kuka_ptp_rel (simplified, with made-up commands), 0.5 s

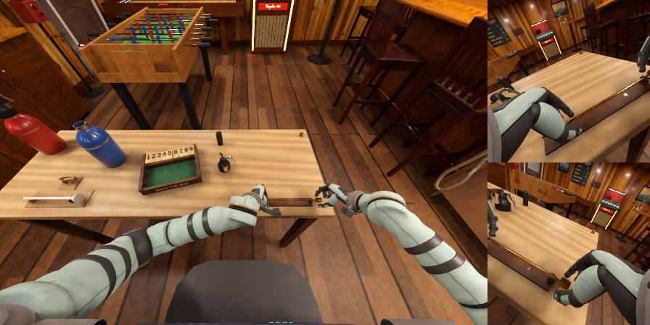R joints -6 53 -8 122 64 -57 51, 384 -276 26, -1 42 -91, 100 1 0, 16, tips 12 19 104, 13 60 106, 6 37 63. L joints 35 15 -61 110 27 -92 113, 382 -84 25, 0 -42 -91, -100 0 0, 9, tips 13 -24 104, 13 -55 105, 5 -36 62. Torso joints 244. Base. Head 0 46. Camera 136 -2 582, 60 0 -80, 0 -100 0

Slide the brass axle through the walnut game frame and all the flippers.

R: GRIP(7.8)
R: SET_thumb({thumb_x 0.1, thumb_y 5.8, thumb_z 0.0})
R: SET_index({index_x 0.1, index_y -6.4, index_z 0.0})
L: PTP_REL {A1 -0.05, A2 0.14, A3 0.00, A4 0.00, A5 -0.12, A6 0.41, A7 -0.02}
L: GRIP(2.2)
L: SET_thumb({thumb_x -0.1, thumb_y -4.2, thumb_z 0.1})
L: SET_index({index_x 0.2, index_y 5.3, index_z 0.1})
